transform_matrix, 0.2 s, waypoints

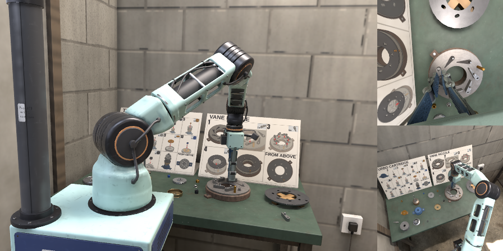R 572 -249 55, 0 -1 -100, -98 -18 0, 11. Base. Camera -579 -229 452, 98 14 -17, 14 -99 4
matrix: 0.177 -0.984 0.002 0.572 -0.984 -0.177 -0.006 -0.249 0.006 0.000 -1.000 0.055; gripper: 0.011
base: 0.000 0.000 0.000

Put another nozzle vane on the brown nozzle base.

matrix: 0.177 -0.984 0.002 0.572 -0.984 -0.177 -0.006 -0.249 0.006 -0.001 -1.000 0.052; gripper: 0.001
